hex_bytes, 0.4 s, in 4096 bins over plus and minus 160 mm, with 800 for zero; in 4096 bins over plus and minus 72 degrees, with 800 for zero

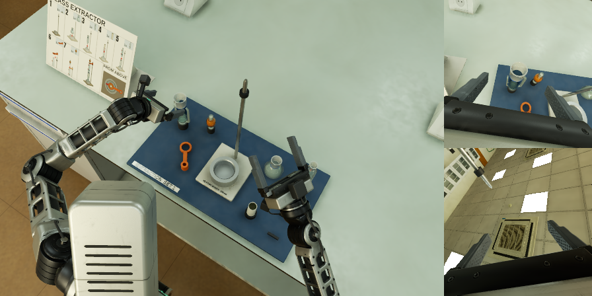R 138 731 392, -37 -54 76, -80 -23 -56, 110. L -151 967 689, 46 65 61, 79 0 -61, 110. Camera 1193, 2 88 48, 100 -3 0

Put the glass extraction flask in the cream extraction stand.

A9FAD883A6048D93FC000800800800800800800000
